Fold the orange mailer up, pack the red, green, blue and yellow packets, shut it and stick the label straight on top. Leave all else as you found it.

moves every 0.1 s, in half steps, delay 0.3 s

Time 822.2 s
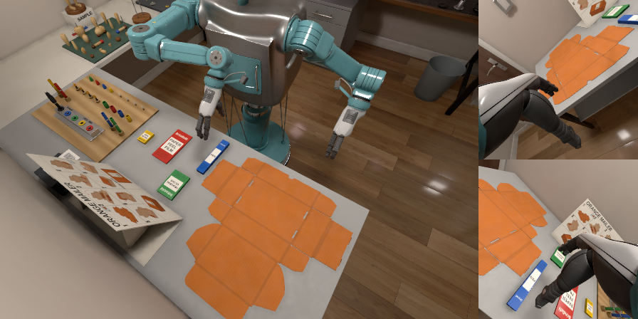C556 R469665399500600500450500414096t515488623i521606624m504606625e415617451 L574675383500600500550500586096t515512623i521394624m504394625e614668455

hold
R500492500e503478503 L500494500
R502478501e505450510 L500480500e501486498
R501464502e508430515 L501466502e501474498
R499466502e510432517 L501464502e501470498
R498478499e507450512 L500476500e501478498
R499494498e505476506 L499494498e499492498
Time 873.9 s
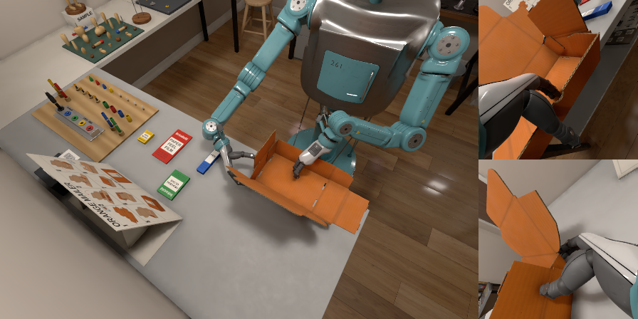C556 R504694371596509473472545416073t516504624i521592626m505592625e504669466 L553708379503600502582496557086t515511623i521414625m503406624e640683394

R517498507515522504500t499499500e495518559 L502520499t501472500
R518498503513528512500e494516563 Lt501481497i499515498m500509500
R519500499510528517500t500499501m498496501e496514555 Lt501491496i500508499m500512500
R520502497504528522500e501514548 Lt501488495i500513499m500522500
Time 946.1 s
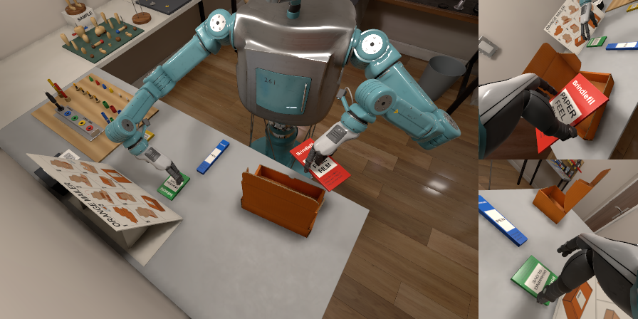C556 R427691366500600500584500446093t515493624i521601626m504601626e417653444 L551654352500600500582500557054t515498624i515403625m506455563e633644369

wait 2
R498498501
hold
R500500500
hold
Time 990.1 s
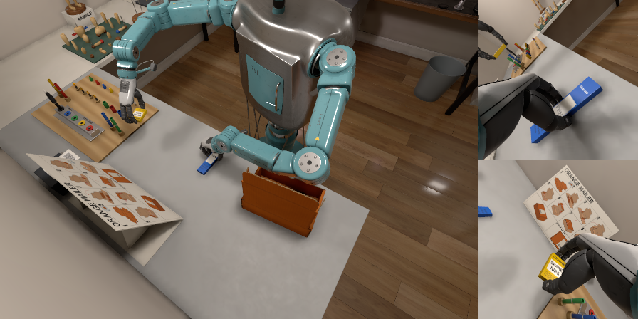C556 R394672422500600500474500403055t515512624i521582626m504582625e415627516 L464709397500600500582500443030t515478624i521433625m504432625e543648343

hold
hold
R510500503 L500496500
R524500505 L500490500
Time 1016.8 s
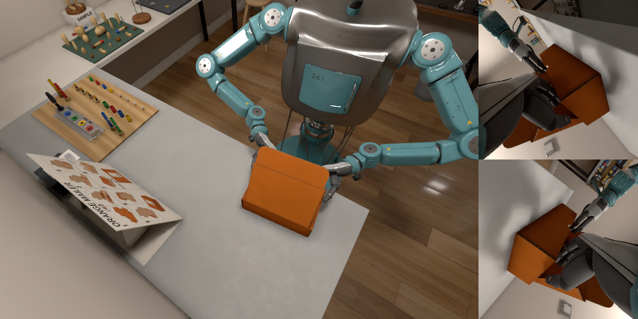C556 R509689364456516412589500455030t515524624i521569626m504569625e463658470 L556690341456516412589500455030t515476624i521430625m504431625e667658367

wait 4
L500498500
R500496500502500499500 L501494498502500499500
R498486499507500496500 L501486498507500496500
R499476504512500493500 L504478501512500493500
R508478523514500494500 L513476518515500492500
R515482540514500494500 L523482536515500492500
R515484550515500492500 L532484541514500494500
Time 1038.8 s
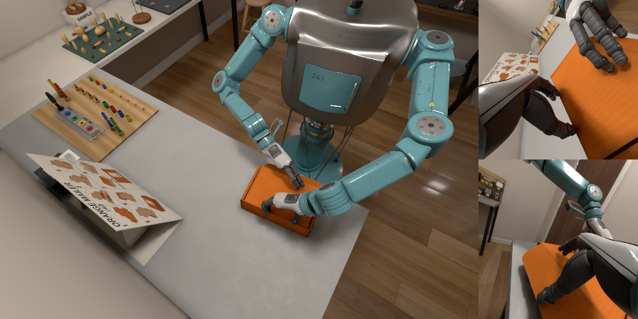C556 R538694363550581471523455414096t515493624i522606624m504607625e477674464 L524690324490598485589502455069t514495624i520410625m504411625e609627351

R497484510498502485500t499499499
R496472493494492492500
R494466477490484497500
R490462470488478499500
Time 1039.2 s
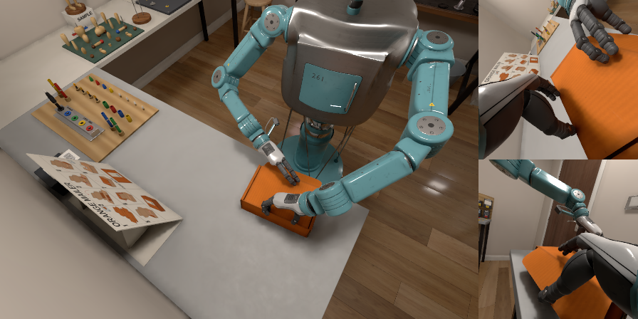C556 R537694368563570465509450414096t514494624i522606624m504606625e476674471 L524690324490598485589502455069t514495624i520410625m504411625e609627351

R490460464484476504500e500494456
R490462462480478511500e507498454
R490470462475484520500t493505501e507498460
R491476466472490523500t492505501e505496468
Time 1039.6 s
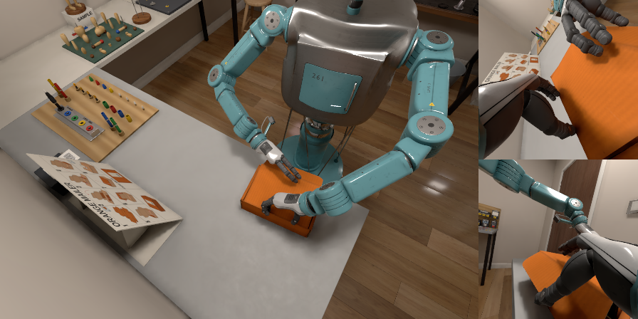C556 R536687364568566469518444419096t519489622i522606624m504606625e473670463 L524690324490598485590502456069t514495624i519410625m504411625e609627351

R497484474477496529500e495486476
R502490480484502533500t493505501
R506494485489506536500
R510498488491506537500
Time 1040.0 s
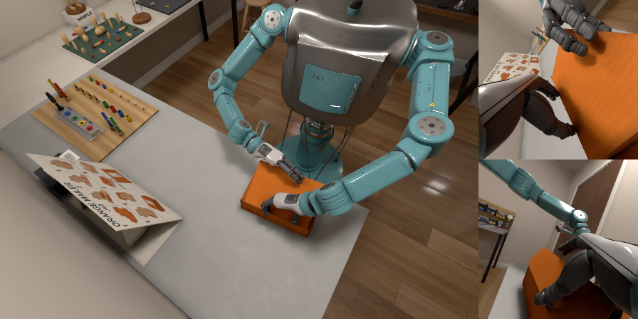C556 R534681358562570465534436431096t517490623i522606624m504606625e474669457 L524690324490598485590503456069t514495624i519410625m504411625e610627351

R510500493491502539500
R512502493489498538500t496503500
R512504495489496538500
R514508496491496539500t497503500
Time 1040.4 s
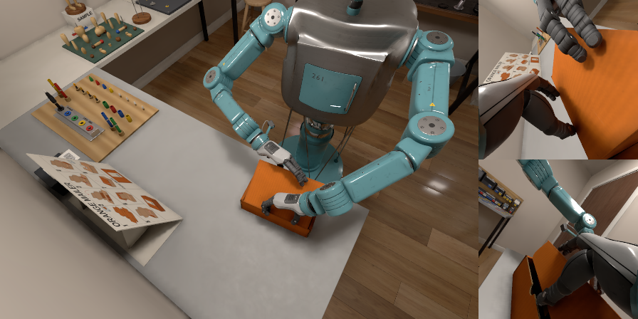C556 R535681355541581458547442434096t514491623i522606624m504606625e471664453 L524689324490598485590503456069t514495624i519410625m504411625e610627351

R515512498495494540500
R516512501499494539500i501498501
R515510500503496532500
R510510501505498524500
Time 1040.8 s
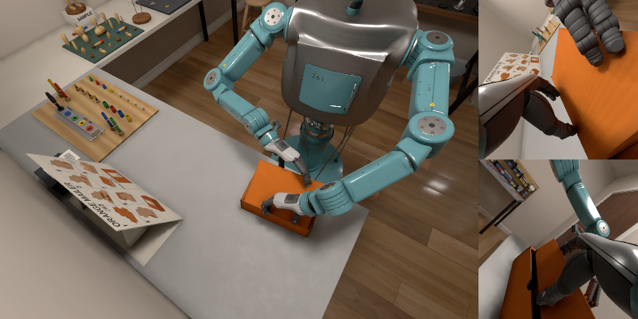C556 R537682355519586453563452439096t515492623i521607624m504606625e473664450 L524690324490598485590503456069t514495624i519410625m504411625e610627351

Rt496502500
R501502496502498507500
hold
hold
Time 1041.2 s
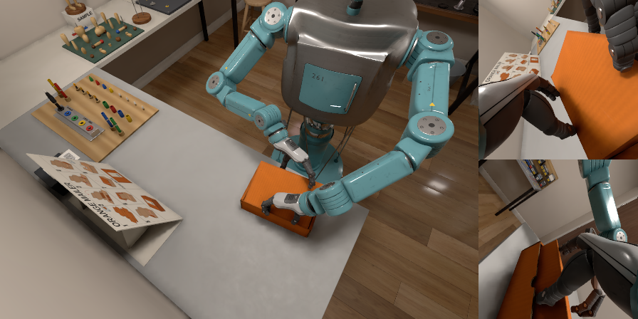C556 R539685356503589455572467439096t516492623i520605624m504606625e475664445 L524690324490598485590502456070t514495624i519410625m504411625e609627351

hold
Ri502500500
Rt494502500
Ri502501500
R501502498503500503500
R504504501510504503500t493503500
R507508506516512503500
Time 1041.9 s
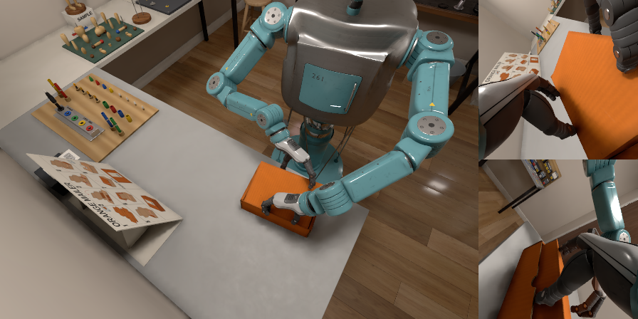C556 R539685356502589455572468439096t517492623i521605624m504606625e475664445 L524690324490598485590502456070t514495624i519410625m504411625e609627351

R508512509522516504500
R509520511525516507500t500499501
R507524510522516509500t504496501
R507524506516510511500t505495501
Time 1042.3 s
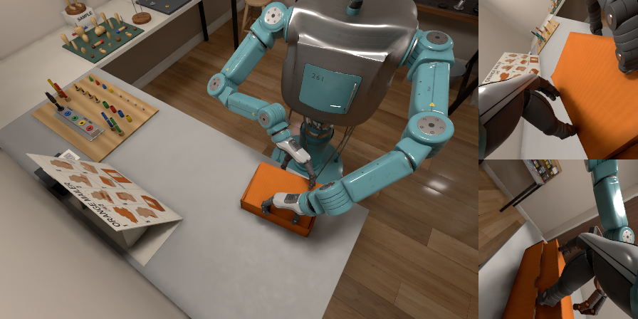C556 R540686357498593463568474432096t511494623i522605624m504606625e477665442 L524690324490598485590502456070t514495624i520410625m504411625e609627351

R505520504511504514500t504496500
R502514501
hold
Ri500501500
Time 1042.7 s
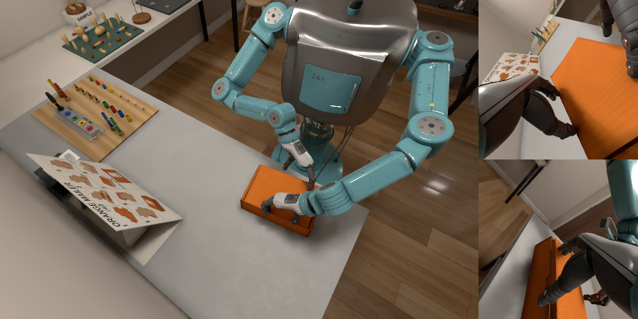C556 R541690360489596476563488423096t514490624i522606624m504606625e481665437 L524690324490598485589502455070t514495624i520410625m504411625e609627351

hold
Ri499500500
hold
R501502498502500501500
R501504498
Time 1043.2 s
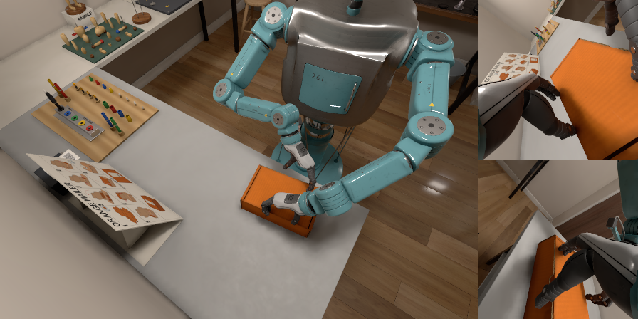C556 R541691360487596477563491423096t516488623i521607624m504606625e481665437 L524690324490598485589502455070t514495624i520410625m504411625e609627351

Ri500499500
hold
R499502498
hold
hold
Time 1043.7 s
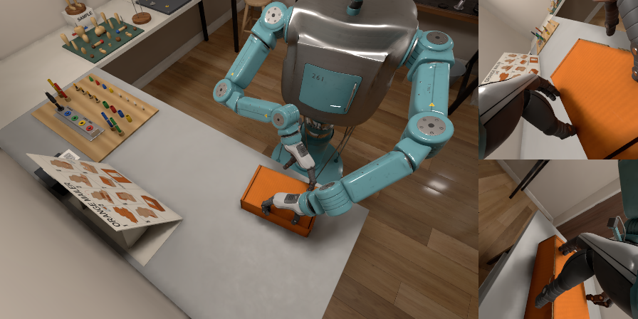C556 R541692360486597478563491423096t516488623i521606624m504606625e482665437 L524690324490598485589502455070t514495624i520410625m504411625e609627351

Ri500499501
hold
Ri500498501
hold
Rt500505501i500494502m500498500 Lt501499500i501506500m500503500
R498494499t500510501i500489501m500492500 L502504501t501490500i501511500m500506499
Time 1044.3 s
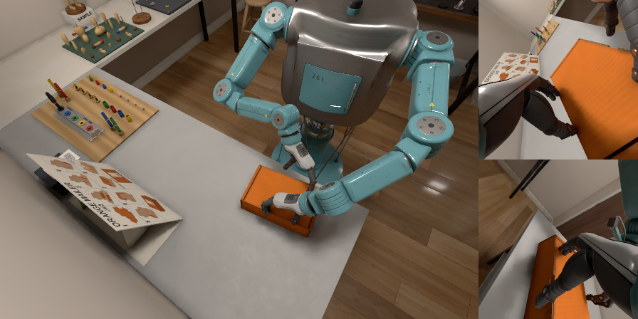C556 R541692360486597478563491423096t516488623i521606624m504606625e482665437 L524690324490598485589502455070t514495624i520410625m504411625e609627351

R498482499t500515501i500488501m500488500 L502494501t502479499i501518500m500510499
R499470504t500513500i500489500m500488500 L506478502t503469496i500524498m500511498
R500460508t500512500i500490499m500488500 L510462503t502471494i500521497m500513498
R491444522501498502500t500513500i500489500m500488500 L528442510501496498500t502477493i500518496m500514498e542448485
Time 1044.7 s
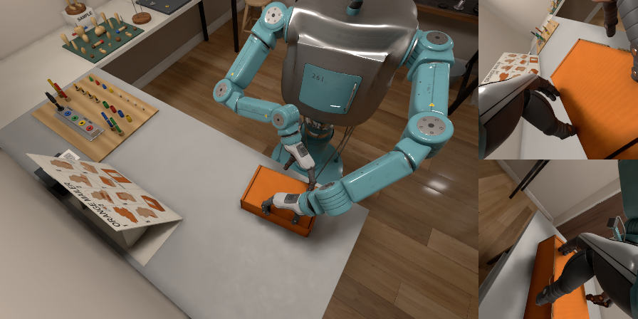C556 R541691360486597478563491423089t516495624i521598626m504602625e481664436 L524690325491598485589502455061t514491625i520414625m504415625e609627351

R483430537500492506500t500514500i500488500m500488500 L551426517501492498500t499511503i501495502m500500502e575430480
R485446529500492506500t500513500i500488500m500488500 L547446518502492501500t498517505i500491503m500497502
Rt500510500i500488500m500488500 L522480509502496501500t498518505i500489503m500498502
R498500499t500507500i500493500m500488500
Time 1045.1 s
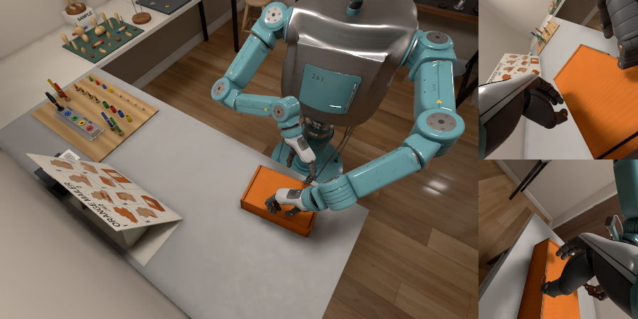C556 R540680363486597478564492423059t515511624i521585625m504586625e478659435 L528680326493599485590500457008t517459619i521440622m504430623e618617348

Rt500505499i500496499m500498499 Lm500502500
Rt500499500i500498500m500499500 L499500502
Rt500501500i500498500m500499500
Rt501510498i500492499m500494499
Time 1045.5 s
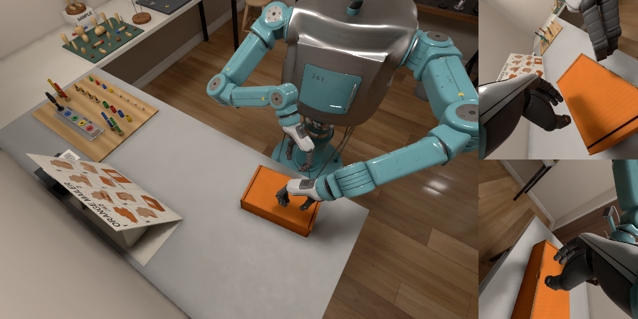C556 R538676366484596478566494425034t515523624i521572625m504572625e477658435 L533675327493599485591500460034t515477624i521429625m504428625e622614347

R500500500t500501500i500498500m500498500 L500500500
R498498501501498502500t500503500i500498500m500499500 L508498502500496500500
R486490511502484513500t499495501i500503501m500500501 L541486516502480499500
R474482519505470526500 L579476536506462500500
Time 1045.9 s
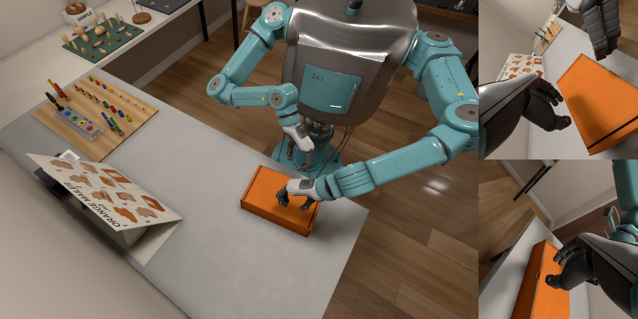C556 R538676366484596478566494425025t516528624i521567625m504570625e477658435 L533675328493599485591500459034t515478624i521429625m504428625e622614347

R467480522509462534500 L603472547510448501500e613416512
R463486519510458538500e488472490 L612478551512444501500e609414525
R462492516510456538500e485456487 L613480554515442500500e614450531
R464492517510456538500 L613480556515442500500e623492534
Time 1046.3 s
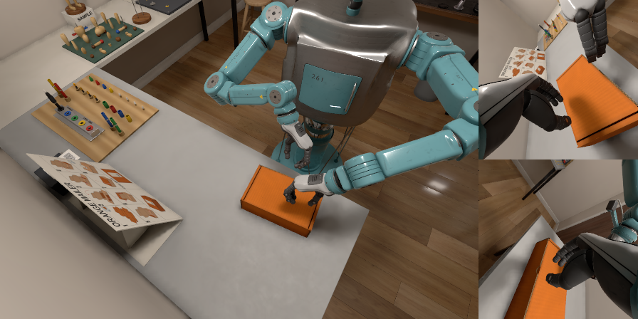C556 R534673368475594477576505436029t515525624i521569625m504569625e473651433 L544672332496599486598501478034t515478624i521429625m504428625e639603348

R461490518509458540500 L612480551513440500500
R463492519509456540500 L605480547513444500500
R461494518509456540500 L583486537511456499500e584526539
R460492517510456538500 L556492523507470498500e557530527
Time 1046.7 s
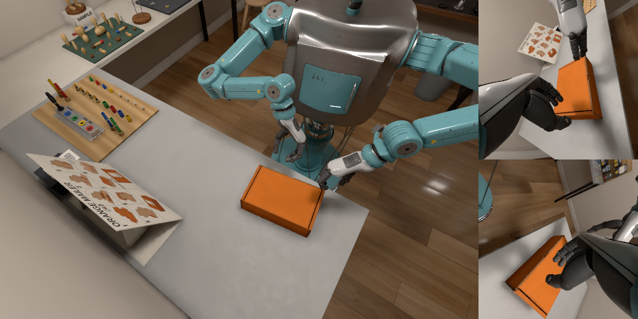C556 R525671372457586472588532464030t515524624i521569626m504569625e470642431 L568667344498600494598503520034t515478624i521429625m504428625e665597355

R460492517510458538500 L528498510503484497500e526520512
R459492519509458540500
R459492519509456540500
R459492519510456538500
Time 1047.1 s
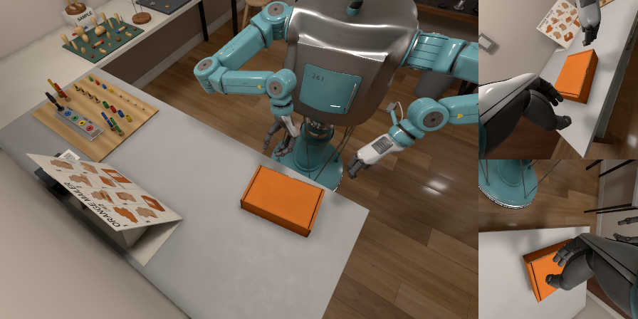C556 R517668375445574461581558495030t515524624i521569626m504569625e468635431 L584664351499600500588501547034t515478624i521429625m504428625e678603362

R459492519510456538500e484464512
R461492518510458538500e484456512
R466494515508466531500e486466513
R476496512506476523500
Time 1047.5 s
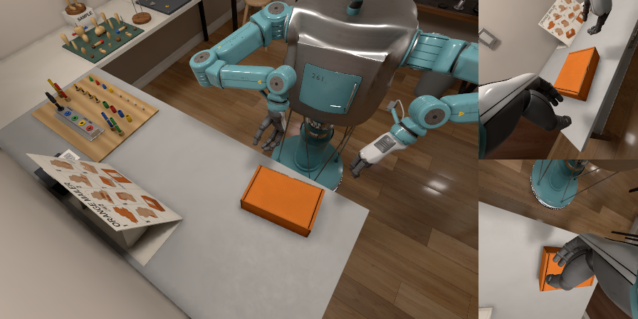C556 R508666379440560446558578522030t515524624i521569626m504569625e465628433 L584664351500600500588500548034t515478624i521429625m504428625e678603362

R488498507503488511500
hold
hold
hold
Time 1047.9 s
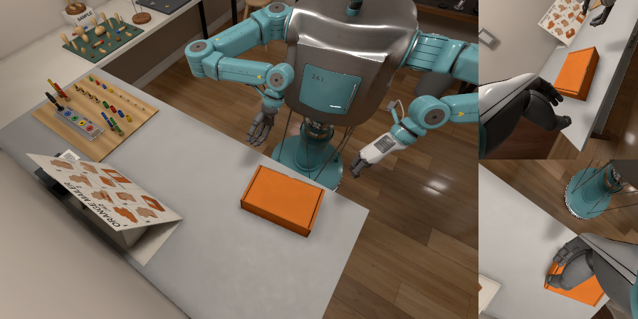C556 R501665381443550435534587537030t515524624i521569626m504569625e463624435 L584664351500600500588500548034t515478624i521429625m504428625e678603362

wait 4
B500498500
B500492501
B500484502
B500475503
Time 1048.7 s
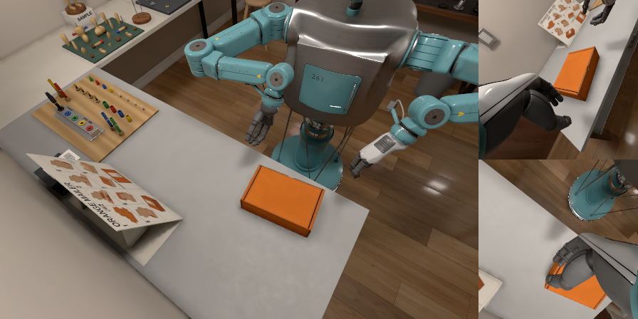C556 R501664382442550435533587537030t515524624i521569626m504569625e463624435 L584664351500600500588500548034t515478624i521429625m504428625e678603362

R498500501 B501466504
B501459505
B501452506
B501446507
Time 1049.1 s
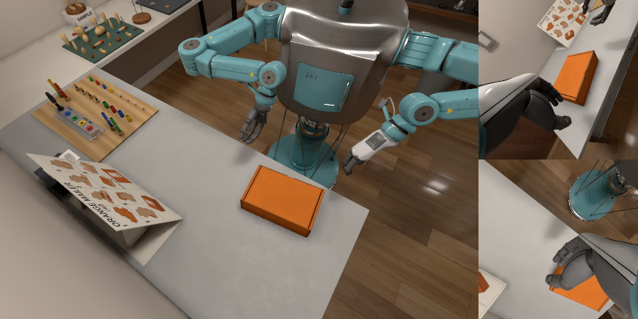C556 R493664385443550435533587537030t515524624i521569626m504569625e454624439 L576664355500600500587500549034t515478624i521429625m504428625e669603367

B501441508
B501437508
B501434508
B501432509
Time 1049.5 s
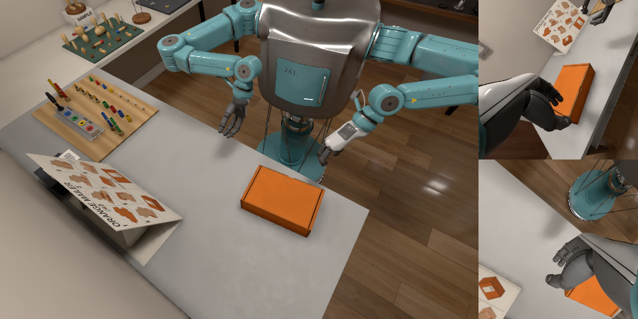C556 R474664393444550434532587538030t515524624i521569626m504569625e433624446 L557664365500600500586500550034t515478624i521429625m504428625e650603378

B501431509
B502431509
B502432508
B501434508
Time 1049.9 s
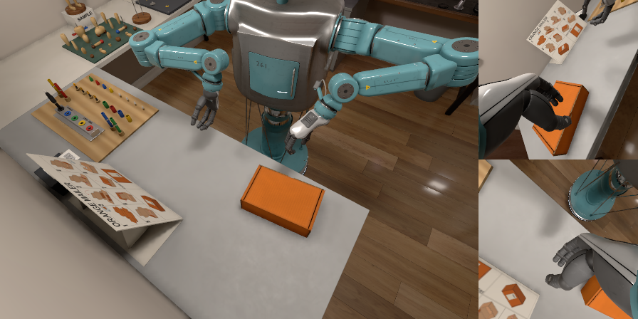C556 R448664403446550432531587539030t515524624i521569626m504569625e407624454 L533664377500600500585500553034t515478624i521429625m504428625e626603393

B501438508
B501442508
B501447507
B501453506
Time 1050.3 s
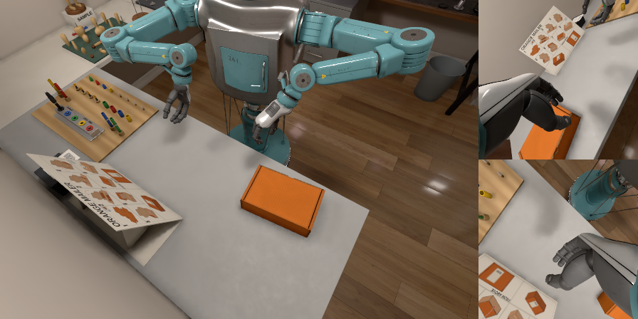C556 R423664412448550431530587540030t515524624i521569626m504569625e381624462 L509664388500600500584500555034t515478624i521429625m504428625e601603406

B501460505
B500467504
B500475503
L502500501 B500484502
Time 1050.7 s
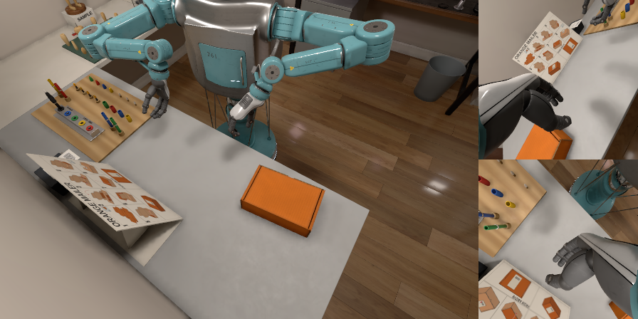C556 R405664418449550430530587540030t515524624i521569626m504569625e362624467 L491664396500600500583500556034t515478624i521429625m504428625e583603415

B500493501
hold
hold
hold
